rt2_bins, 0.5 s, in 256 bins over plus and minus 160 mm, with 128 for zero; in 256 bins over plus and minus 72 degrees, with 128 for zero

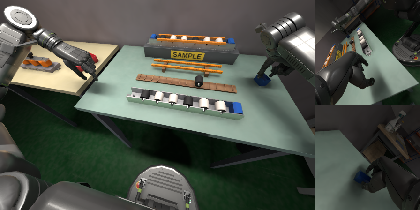R 659 -367 46, 2 -7 -100, 28 -96 7, 21, tips 15 21 124, 15 70 126, 6 44 74, -10 40 66, -21 39 60. L 441 404 92, 0 -10 -100, 0 100 -10, 28, tips 15 -17 124, 15 -77 126, 6 -43 74, -10 -40 66, -21 -39 59. Base. Camera 163 20 387, 55 17 -82, 23 -97 -4

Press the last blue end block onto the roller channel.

0 128 128 120 128 128 128 255 129 142 125 130 112 123 128 128 126 128 128 126 128 128 127 128 128 128 128 128 128 181 128 128 128 128 128 128 128 128 128 128 128 128 128 128 128 128 128 128
